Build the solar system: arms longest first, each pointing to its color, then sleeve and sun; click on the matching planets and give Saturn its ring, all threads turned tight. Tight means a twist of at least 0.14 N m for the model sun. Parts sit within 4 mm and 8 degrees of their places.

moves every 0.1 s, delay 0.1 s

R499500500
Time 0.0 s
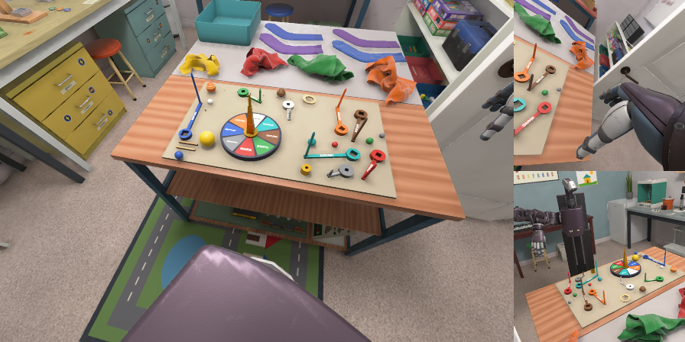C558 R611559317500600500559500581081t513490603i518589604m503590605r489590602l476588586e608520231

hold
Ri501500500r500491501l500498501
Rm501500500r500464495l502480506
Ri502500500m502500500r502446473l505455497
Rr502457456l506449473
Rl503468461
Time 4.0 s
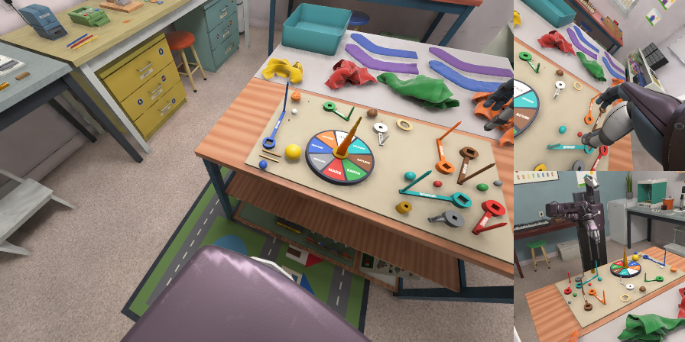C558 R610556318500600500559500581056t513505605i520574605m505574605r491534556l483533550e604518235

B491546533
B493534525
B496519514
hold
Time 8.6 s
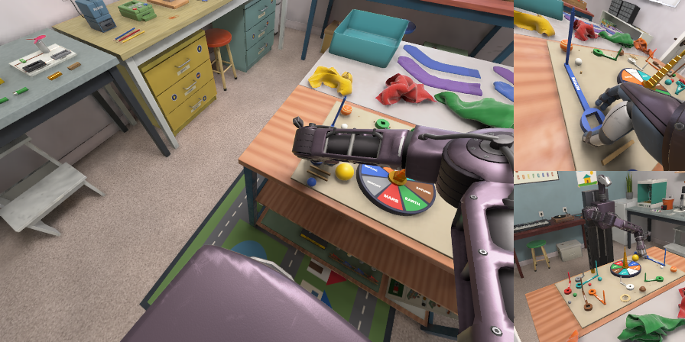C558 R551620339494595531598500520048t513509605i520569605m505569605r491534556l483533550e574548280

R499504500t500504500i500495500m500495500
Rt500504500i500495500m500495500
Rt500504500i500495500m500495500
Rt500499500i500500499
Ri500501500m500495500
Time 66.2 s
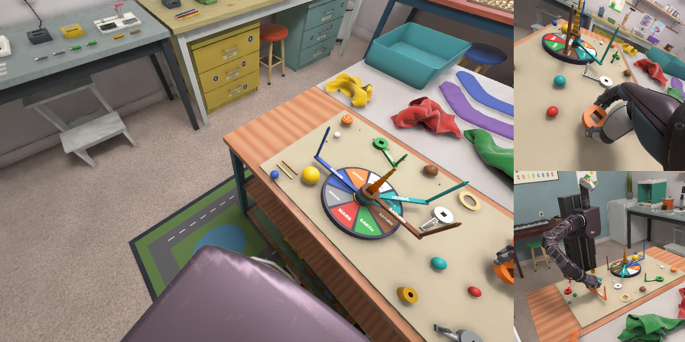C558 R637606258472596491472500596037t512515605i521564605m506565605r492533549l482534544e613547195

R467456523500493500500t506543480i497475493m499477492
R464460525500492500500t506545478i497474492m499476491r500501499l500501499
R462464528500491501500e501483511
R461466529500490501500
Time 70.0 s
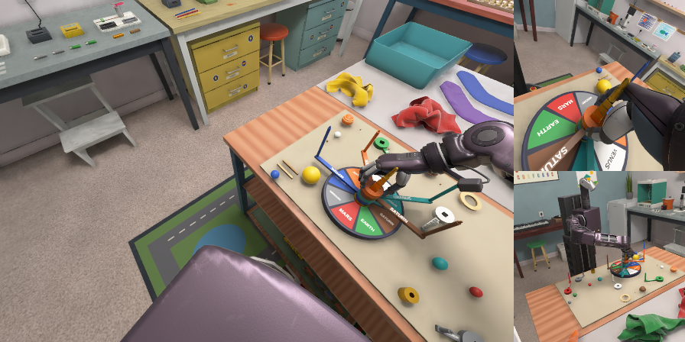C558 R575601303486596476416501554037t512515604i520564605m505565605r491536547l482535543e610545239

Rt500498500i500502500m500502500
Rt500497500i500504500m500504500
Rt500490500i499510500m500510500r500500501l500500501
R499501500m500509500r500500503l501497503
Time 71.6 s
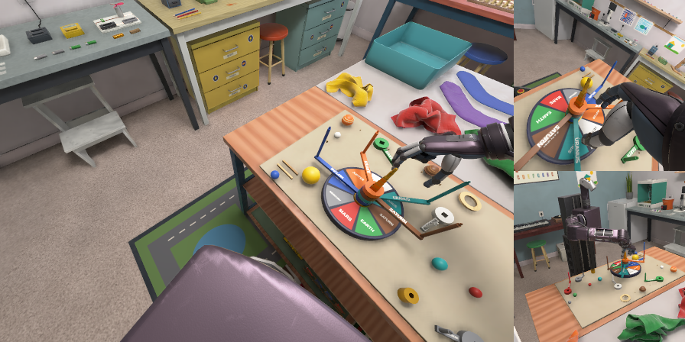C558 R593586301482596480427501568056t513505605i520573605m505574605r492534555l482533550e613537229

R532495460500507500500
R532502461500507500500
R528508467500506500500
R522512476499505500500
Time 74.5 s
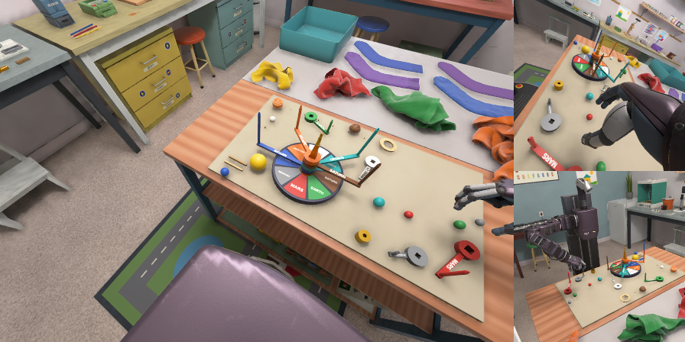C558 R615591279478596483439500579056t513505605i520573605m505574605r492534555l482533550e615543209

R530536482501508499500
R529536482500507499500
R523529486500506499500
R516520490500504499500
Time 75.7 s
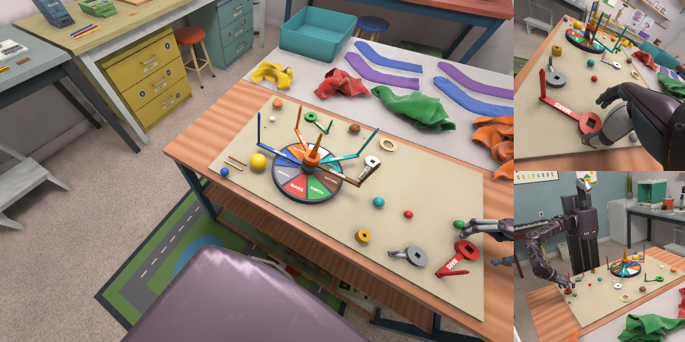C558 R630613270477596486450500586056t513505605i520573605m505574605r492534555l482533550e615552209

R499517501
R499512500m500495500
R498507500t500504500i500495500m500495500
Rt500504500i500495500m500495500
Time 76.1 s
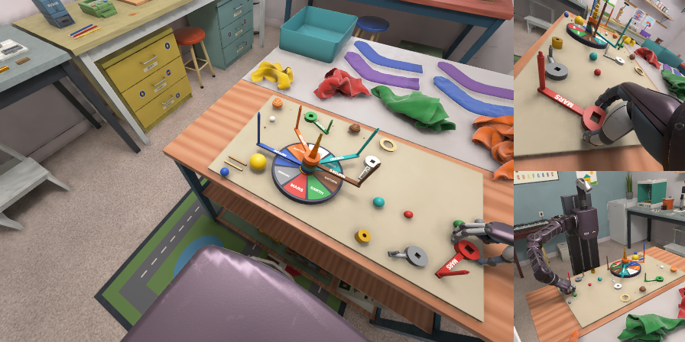C558 R629618271477596487450500586045t513510605i520568605m505568605r492534555l482533550e615554210

Rt500504500i500495500m500495500
Rt500499500i500499500m500495500
Rm500495500
Rm500495500
Rt500501500m500499500
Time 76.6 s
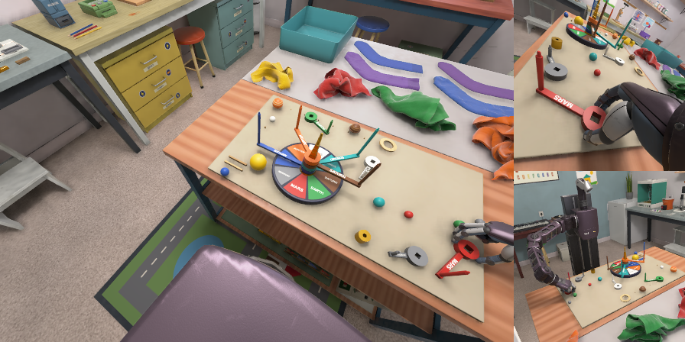C558 R629618271477596487449499586043t513510605i520565606m506565605r492534555l482533550e615554210

Rt501519497i499491498m499492498r500500499l500500499
Rt503536489i498482495m499483494r500500497l501500498
Rt505546480i498475492m499476491
Rt505544481l501500498
Rt505544480i497473492m499475491r500500498l501500498
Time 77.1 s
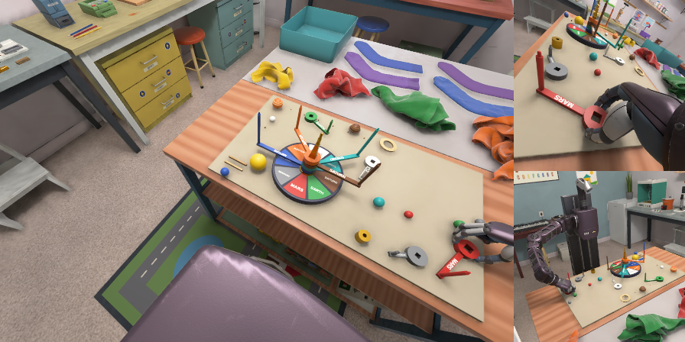C558 R629618271477596487449500586037t513515604i521564605m505564604r492534553l482533548e615554210

Rr500500498
R499497500r500500498l500500498
R497488500
R489478504500498500500t505543481i497476492m500478491r500500498l500500498
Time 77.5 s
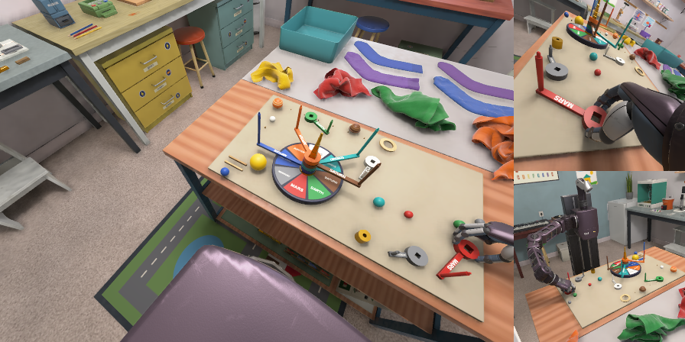C558 R629618271477596487449500586037t512514605i520563605m504563605r492534551l483533546e615553209

R476472509500496500500t504536487i498480495m500482494r500500498
R464471514500494500500t504534488i498481495m500483494r500501498l500501498
R456472517500493500500t504536487i498480495m500482494e501484497
R453474519500492500500t505540484i498478494m500480493r500501499e501485502
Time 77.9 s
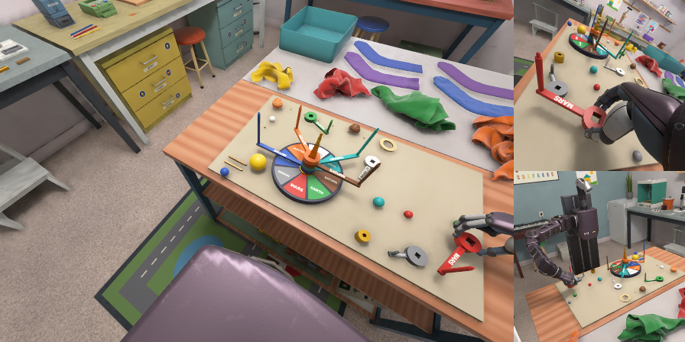C558 R619607275478596485444500583037t512514605i520563605m505563605r492534548l482533544e615548207

R452475519500492500500t505544480i497475492m500478491l500501500e500486506
R451476519500492501500t506546478i497474491m500477490r500501499e500488509
R451476519500493501500l500501500e500488513
R452476519500493501500m499477491e499485516
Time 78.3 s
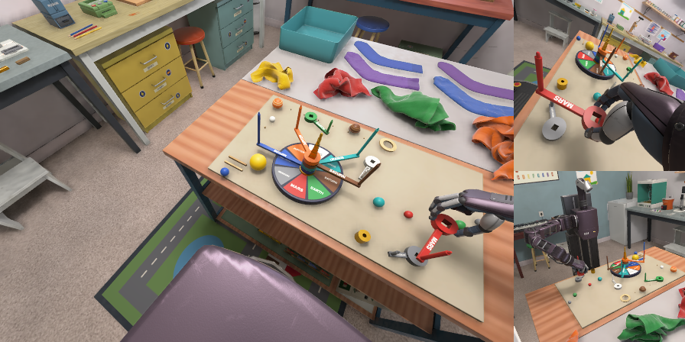C558 R600596282480596483435500576037t513514605i520563605m506563605r492535548l482535543e615543210

R452476520500493500500
R453476521500493500500t504540484i497478493m498480493r499501499l500500499
R453475522500492500500t504534489i497481495m499483495
R454477523500493501500t504536487i497480494m499482494
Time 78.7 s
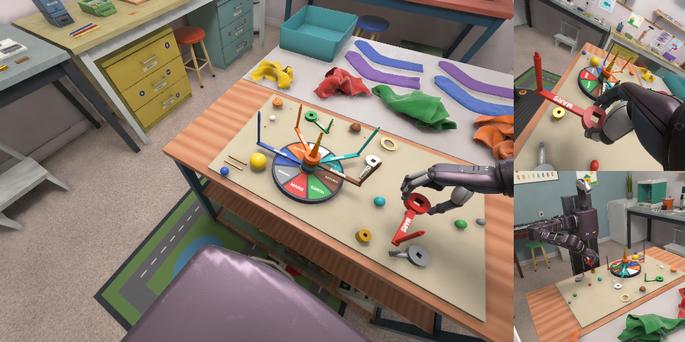C558 R581586290482596481428501570037t512514605i521563605m505563605r492536547l482535543e614536221

R455478525501493501500t504534488i497481494m500483494e492484534
R455479527501493501500i497481495e489483537
R455480529500493500500e485484541
R456483532500494500500e481487544
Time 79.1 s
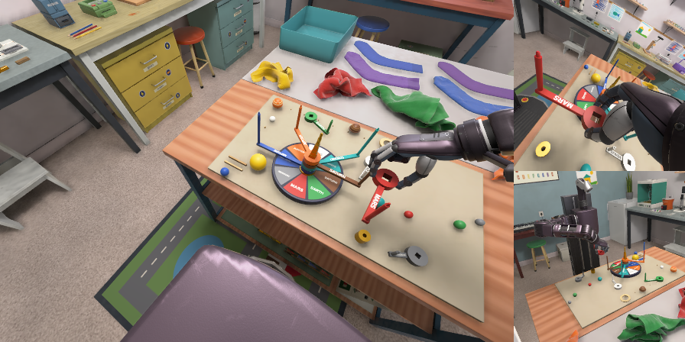C558 R563577300484596479421500562037t513514604i520563605m506563605r491536547l481535542e609531236

R458486535500494500500e477490546
R461491538500495500500t504536487i498480494m499482494e473492546
R463496541500495500500t505540484i497477493m499480493
R469500539501496500500t505544480i497475492m499478491
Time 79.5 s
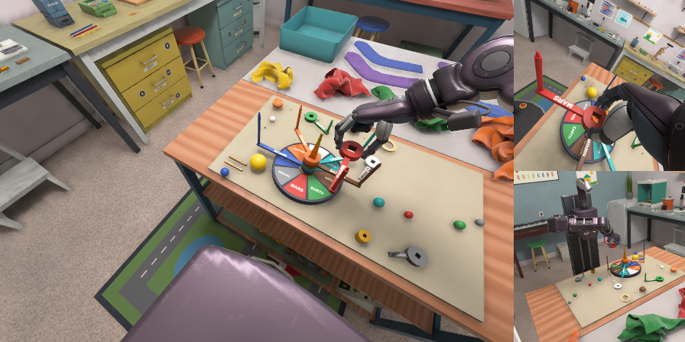C558 R547572315486596477417501555037t513514604i521563605m506563605r491536547l481535542e599528256

R477503533501497500500t506546479m499477491
R487504521501498500500
R494503509
Rt505543481i497476492m499479492
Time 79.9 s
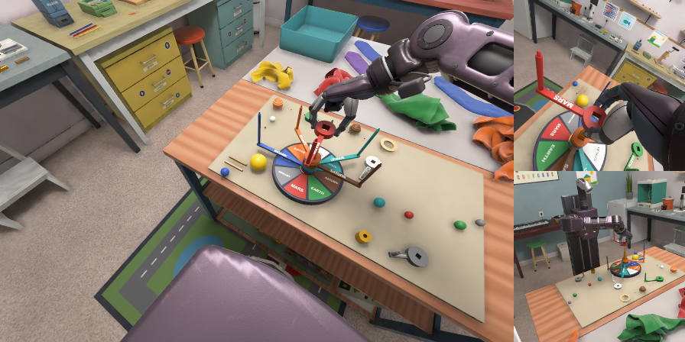C558 R539573326486596477414500551037t513514604i520563605m505563605r491536547l481535542e591531265

Rt503536487i497480494m500483494
Rt503534489i497481495m500484495
hold
hold
hold
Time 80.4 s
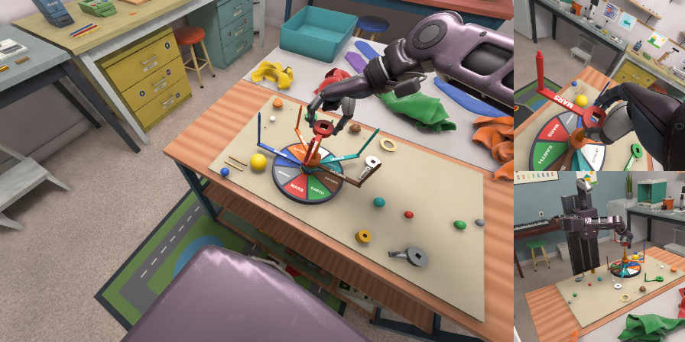C558 R540573326486597478414500552037t513513605i520563605m505563605r491536547l481535542e591531265

R499501499
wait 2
R501505500500502500500
R502511500500504500500
R501522500e503505498
R500530500
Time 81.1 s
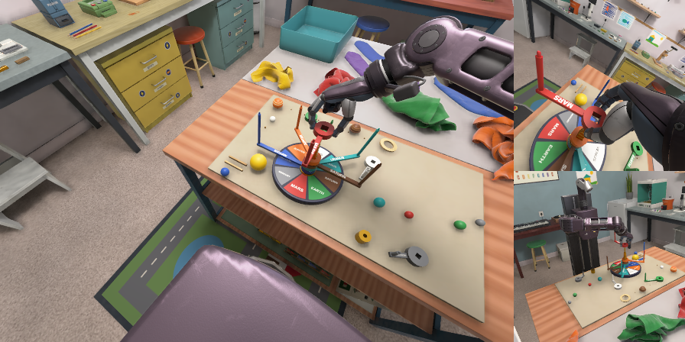C558 R540575326486596478416500555037t513513605i520563605m505563605r491536547l481535542e592532264

R498536500
R498536500
R499531499
R499523500
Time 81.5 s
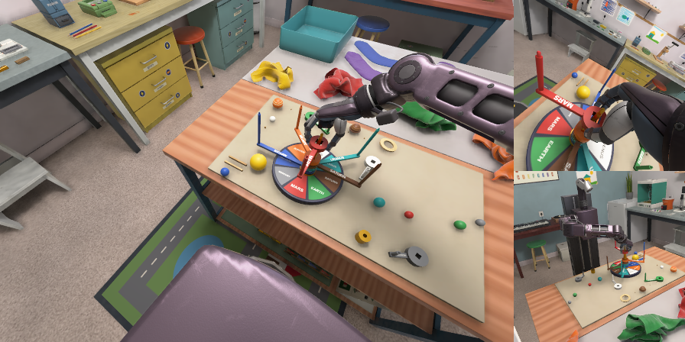C558 R540589326485596478416500555037t513513605i520563605m505563605r491536547l481535542e593540265

R499517500
R499513500
R499512499e500502500
R499511499e499502502
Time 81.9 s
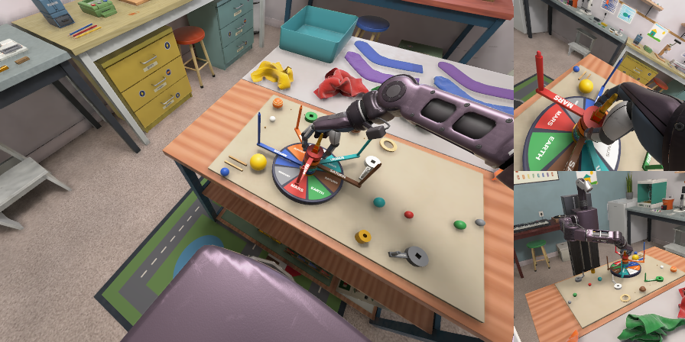C558 R540596326485596478416500555037t513513605i520563605m505563605r491536547l481535542e593544265

R499507499e499501502
Re500499500
Rt502535488
hold
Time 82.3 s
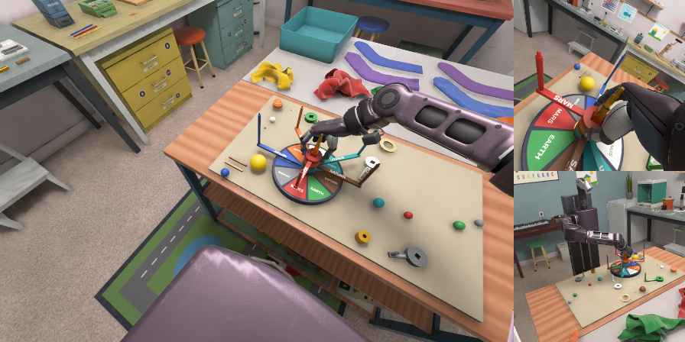C558 R540598326485596478416500555037t513513604i520563605m505563605r491536547l481535542e593544266

R499501500
Rt501518496i499490498m500491498
Rt501500500i500499500m500499500
Rt501498500i500502500m500502500
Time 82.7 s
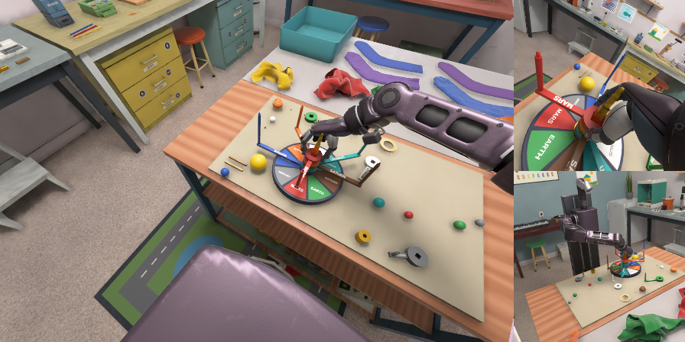C558 R540598326485596478416500555038t512513604i520563605m505564605r491536547l481535542e593544266

Rt501496500i500504500m500504500
Rt500491500i500510500m500510500r500500501l500500501
Rt500493500r500498505l500499503
Rt500497500i500504500m500504500r500499504l501498505
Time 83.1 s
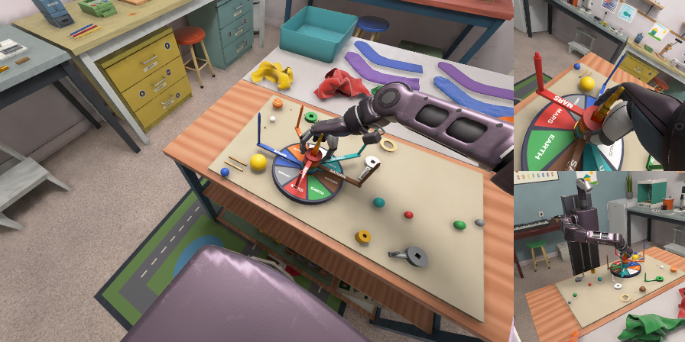C558 R540598326486596478416500555052t513506605i520570606m505571605r491536547l481535543e592544266

Rt500501500m500499500r500498506l501499503
R500496500t500501500i500501500m500500499l501498503
R500488500500501500500i500501500m500501500r500499504l501499502
R504481503500504500500r500500502
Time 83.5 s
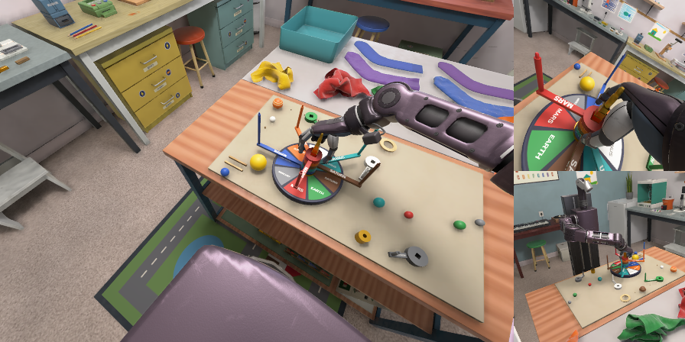C558 R540597326485596478416500555055t513505604i520573606m505573605r491534553l482532547e593543265

R511480506500508500500l500500501
R519482510500513500500r500500501l500500501
R525484512500517500500
R529486513500519500500e507485490
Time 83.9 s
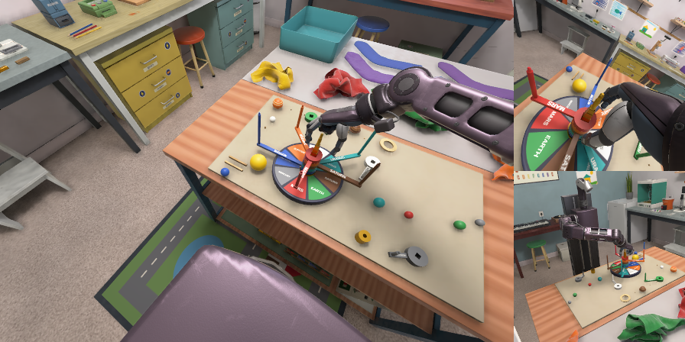C558 R546589329482596480424500565056t513505604i520574606m505574605r491534555l482532549e595539262

R531487512500520500500l500501501e507484489
R533489510500520500500e508486487
R533491507500520499500e508488488
R534492506500520499500e508488486
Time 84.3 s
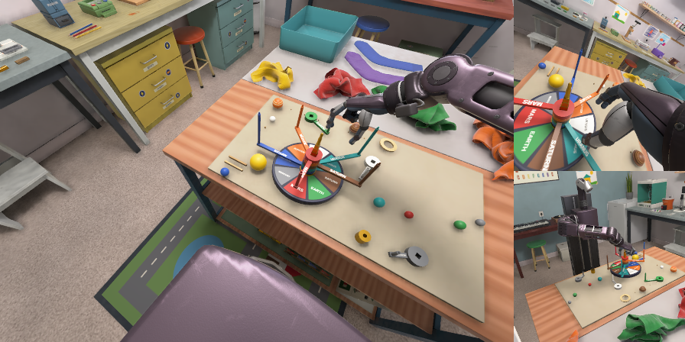C558 R559584334477596486445500584056t513505604i520574606m505574605r491534556l482533550e598533258

R533494505500519500500e507489487
R533496504500519500500
R532499504500520499500
R531502504500520499500
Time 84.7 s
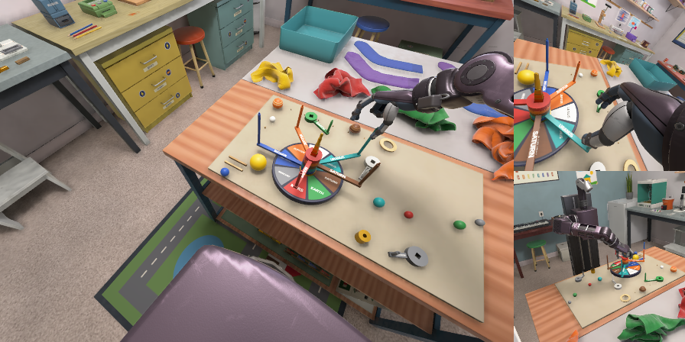C558 R573582337474596492470500595056t513505604i520574606m505574605r491534556l482533550e601530253

R531505505500519499500
R531509507500519500500
R530513508500519500500
R530517510500519499500e497500504
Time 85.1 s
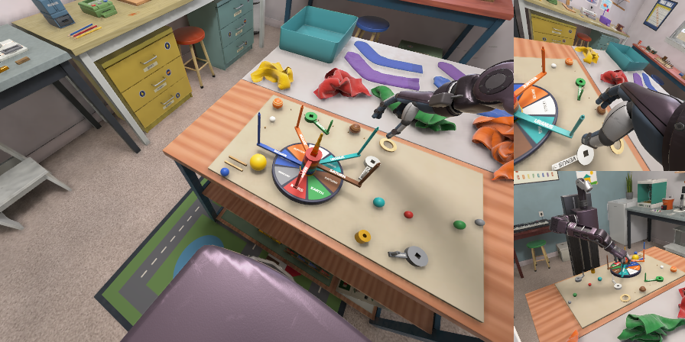C558 R586584339473596499497500600056t513505604i520574606m505574605r491534556l482533550e602530251

R529519511500519499500e495501508
R525517510501517499500e495501509
R519514508501513499500e496502507
R512509505500508499500e497502504
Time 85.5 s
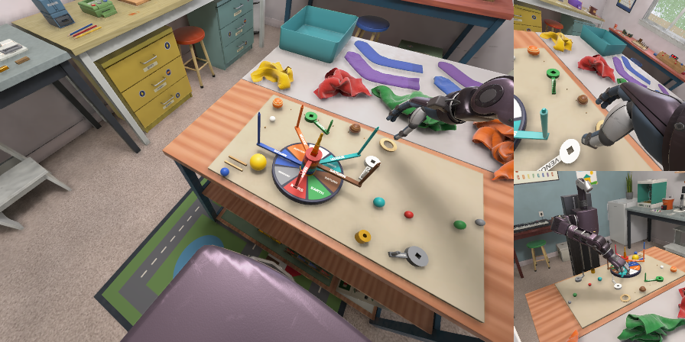C558 R597591343474596506521500598056t513505604i520574606m505574605r491534556l482533550e600531254

Re498500503
hold
hold
hold
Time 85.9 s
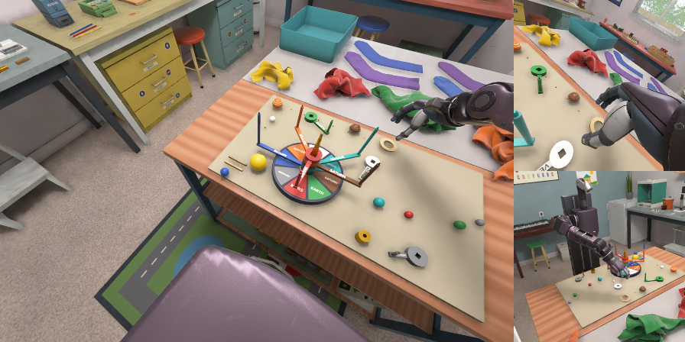C558 R600592344475597507526500597056t513505604i520574606m505574605r491534556l482533550e599531255

hold
hold
hold
R498500500
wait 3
B500500504
B500500516
B500500534
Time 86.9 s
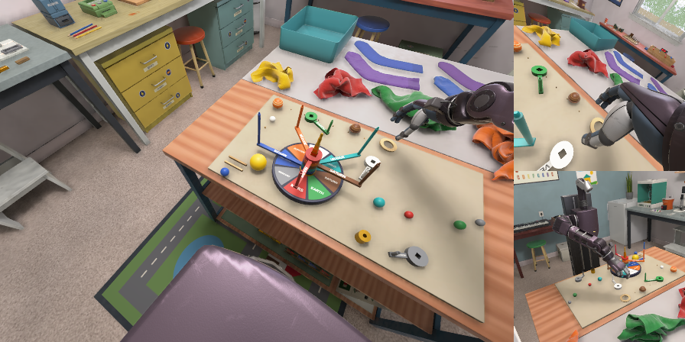C558 R600592345475597507526500597056t513505604i520574606m505574605r491534556l482533550e599531256

B500500550
B500500562
B500500568
B500500569
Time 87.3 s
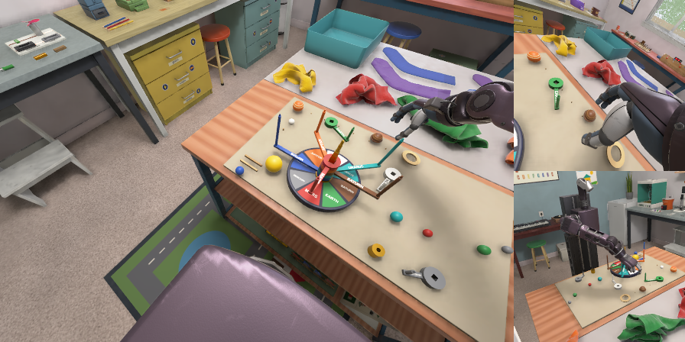C558 R599592345475597507526500597056t513505604i520574606m505574605r491534556l482533550e598531258

B500500564
B500499554
B500499540
B500500522
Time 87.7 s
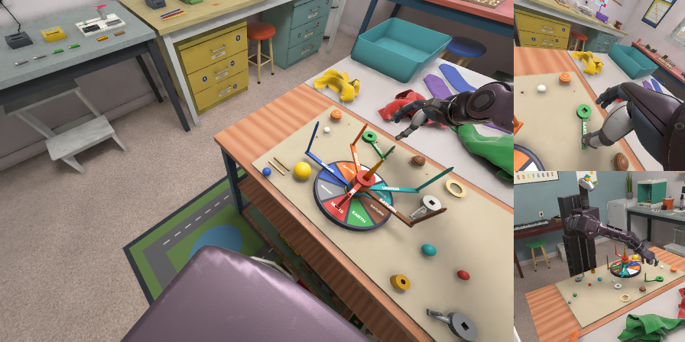C558 R600592344475597506526500597056t513505604i520574606m505574605r491534556l482533550e599531256

hold
hold
hold
hold
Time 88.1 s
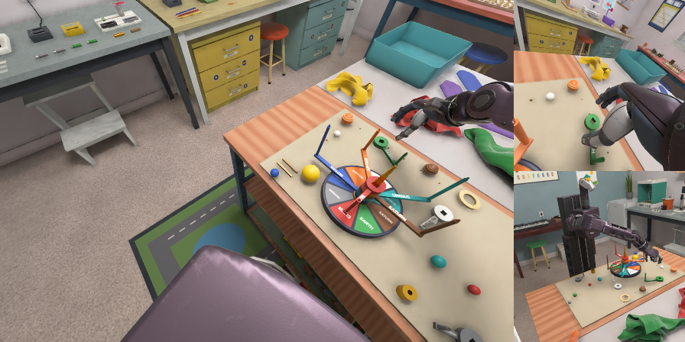C558 R600592345475597507526500597056t513505604i520574606m505574605r491534556l482533550e599531255

hold
hold
R500503501500503500500
R501507504500507500500
R503512507500512500500e494500508
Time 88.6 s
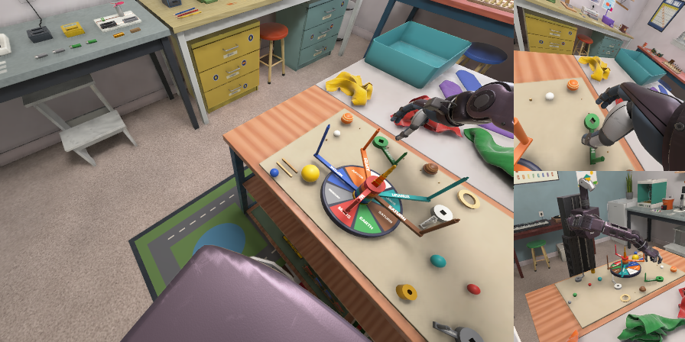C558 R600593345475597507529500596056t513505604i520574606m505574605r491534556l482533550e599531256

R504515509500516499500e492501510
R505517509500518499500e490501513
R505517510500518500500e488502515
R505517510500518500500e487504516
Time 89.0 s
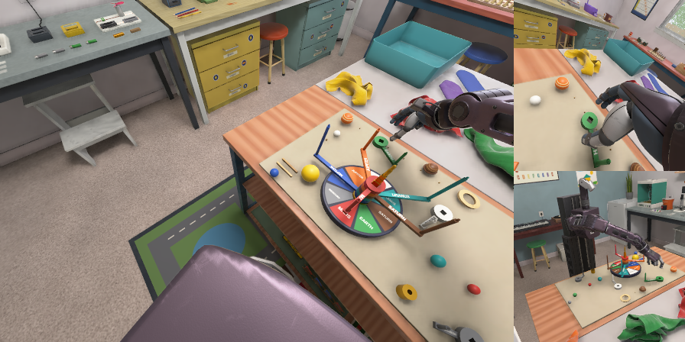C558 R602599349478597512548500587056t513505604i520574606m505574605r491534556l482533550e595532261

R505518510500519500500e486507517
R505517510501519499500e487510516
R505516510501518499500e489514513
R504513508500514500500
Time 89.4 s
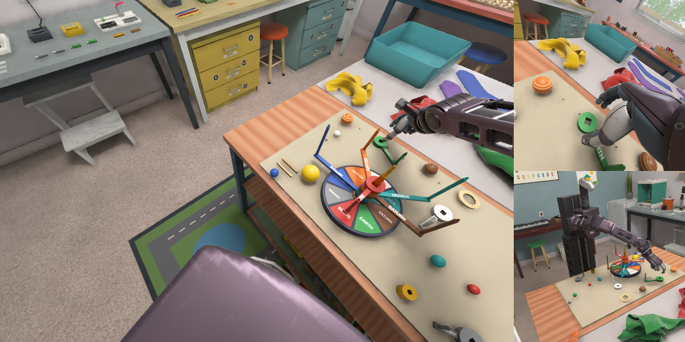C558 R605606353481597518569500572056t513505604i520574606m505574605r491534556l482533550e590537267

R502509505500510500500
R500505503501506500500
hold
hold
